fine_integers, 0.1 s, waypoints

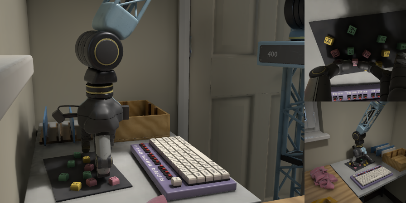R 775 -63 15, -2 -7 -100, -32 -95 7, 10, tips 0 -18 158, 30 117 163, 0 15 160, -30 117 163. Base. Camera 1053 587 306, -53 -82 -18, -84 54 0
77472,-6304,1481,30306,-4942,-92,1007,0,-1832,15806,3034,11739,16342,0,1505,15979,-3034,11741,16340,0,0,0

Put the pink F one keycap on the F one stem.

77483,-6300,2062,30363,-4793,-57,0,0,-1393,15563,3034,11039,16841,0,611,15588,-3034,11041,16840,31,0,5
